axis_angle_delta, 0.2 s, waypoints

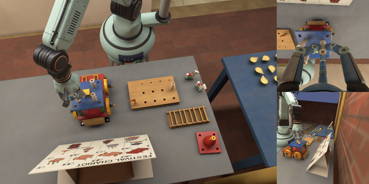R 374 -267 229, 0 0 -100, -50 -87 0, 12, tips 0 -14 146, 13 7 146, -11 7 146. Base. Camera 777 -63 968, -45 6 -89, 15 99 -1

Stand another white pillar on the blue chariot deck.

position: 0.0 0.0 -0.1; gripper: 0.0; thumb: 0.0 1.9 -1.1; index: -2.3 -1.3 -1.5; middle: 2.2 -1.3 -1.6
